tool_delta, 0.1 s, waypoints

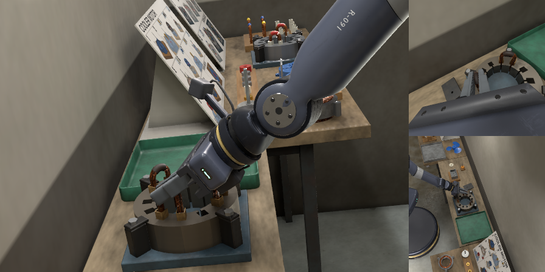R -105 343 662, -80 55 25, 29 0 96, 11. Camera 446, -5 37 93, 99 14 0

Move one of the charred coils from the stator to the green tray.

R504499497500500500489
